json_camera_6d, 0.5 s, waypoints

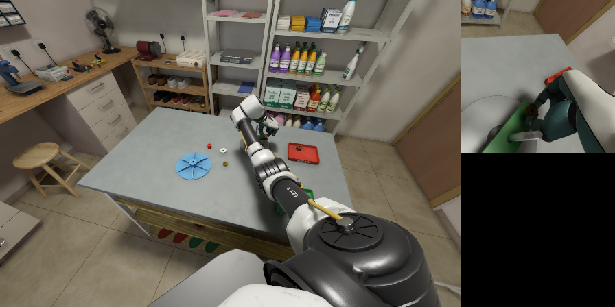R 179 -92 835, -1 68 73, 95 -22 22, 7, tips 17 31 124, 16 60 125, 7 45 63, -10 42 56, -22 42 51. Base. Head -33 45. Camera 1460, 1 -69 -73
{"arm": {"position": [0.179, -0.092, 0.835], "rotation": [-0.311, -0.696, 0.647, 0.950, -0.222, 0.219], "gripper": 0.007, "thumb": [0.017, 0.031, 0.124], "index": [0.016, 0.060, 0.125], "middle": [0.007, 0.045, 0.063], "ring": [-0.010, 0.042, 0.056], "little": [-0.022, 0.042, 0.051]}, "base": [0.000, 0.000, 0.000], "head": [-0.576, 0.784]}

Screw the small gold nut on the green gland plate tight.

{"arm": {"position": [0.178, -0.097, 0.838], "rotation": [-0.615, -0.579, 0.535, 0.788, -0.438, 0.432], "gripper": 0.013, "thumb": [0.013, 0.026, 0.123], "index": [0.021, 0.067, 0.126], "middle": [0.007, 0.044, 0.064], "ring": [-0.010, 0.041, 0.058], "little": [-0.021, 0.042, 0.051]}, "base": [0.000, 0.000, -0.001], "head": [-0.575, 0.784]}
